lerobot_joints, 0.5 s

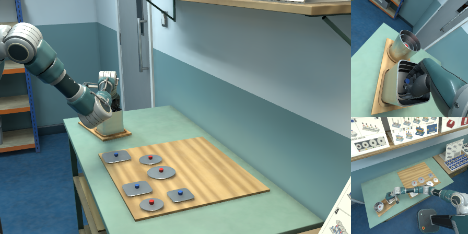R joints 23 31 -9 82 35 -64 -7, 612 -305 909, 0 -3 -100, 99 17 -1, 7, tips 15 31 124, 16 60 126, 7 45 63, -10 43 56, -22 42 51. Torso joints 826. Base. Camera -1221 -682 1510, 95 4 -32, 3 -100 -2
{"j1.pos": 22.7, "j2.pos": 30.8, "j3.pos": -9.2, "j4.pos": 81.6, "j5.pos": 34.8, "j6.pos": -64.2, "j7.pos": -7.1, "grip.pos": 7, "thumb_x.pos": 14.9, "thumb_y.pos": 30.6, "thumb_z.pos": 124.1, "index_x.pos": 15.8, "index_y.pos": 60.1, "index_z.pos": 125.8, "middle_x.pos": 6.7, "middle_y.pos": 44.8, "middle_z.pos": 62.7, "ring_x.pos": -10.1, "ring_y.pos": 43.4, "ring_z.pos": 55.6, "little_x.pos": -21.6, "little_y.pos": 41.9, "little_z.pos": 50.6, "t1.pos": 826.1, "forward.pos": 0.0, "left.pos": 0.0, "turn_left.pos": 0.0}

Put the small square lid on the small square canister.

{"j1.pos": 22.8, "j2.pos": 30.8, "j3.pos": -9.2, "j4.pos": 81.6, "j5.pos": 34.8, "j6.pos": -64.2, "j7.pos": -7.1, "grip.pos": 11, "thumb_x.pos": 14.9, "thumb_y.pos": 29.6, "thumb_z.pos": 124.1, "index_x.pos": 14.6, "index_y.pos": 65.5, "index_z.pos": 125.8, "middle_x.pos": 6.6, "middle_y.pos": 44.3, "middle_z.pos": 62.9, "ring_x.pos": -10.4, "ring_y.pos": 42.8, "ring_z.pos": 55.7, "little_x.pos": -21.2, "little_y.pos": 41.9, "little_z.pos": 50.6, "t1.pos": 826.1, "forward.pos": 0.1, "left.pos": 0.0, "turn_left.pos": 0.0}
